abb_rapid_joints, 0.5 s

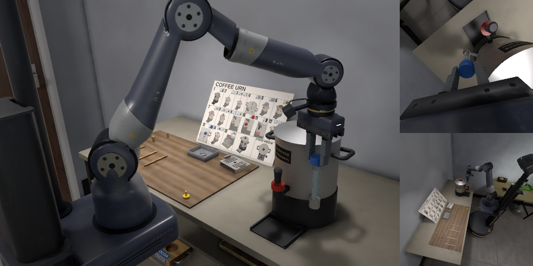R joints 39 37 73 0 70 156, 450 -318 1038, 0 0 -100, 27 96 0, 35. Torso joints 541. Base. Camera -324 -720 1460, 63 68 -38, 72 -70 -6
MoveAbsJ [39.2,37.2,72.7,0.0,70.2,156.4], vmax, fine, tool0;
g_MoveTo 35.4;
Set_torso [541.1];
Set_base [0.0,0.0,0.0];

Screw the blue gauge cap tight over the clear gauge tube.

MoveAbsJ [39.1,37.2,72.6,0.0,70.3,157.6], vmax, fine, tool0;
g_MoveTo 46.0;
Set_base [0.0,0.1,0.0];
